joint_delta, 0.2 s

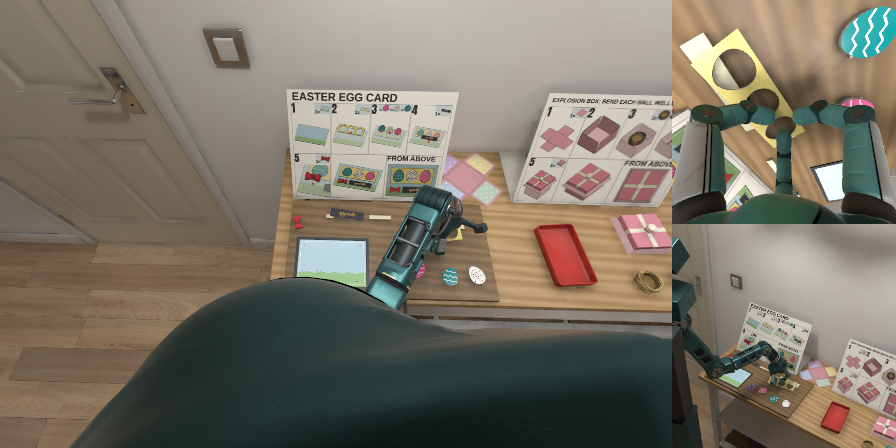R joints 49 18 83 -16 -65 -155, 362 -372 40, 0 1 -100, -30 95 1, 24, tips 0 -20 137, 17 10 137, -18 10 137. Torso joints 735. Base. Camera 91 -22 811, 44 -15 -88, -32 -95 0

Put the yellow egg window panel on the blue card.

R501498490502514499501t500500500i500500500m500500500 B500500500
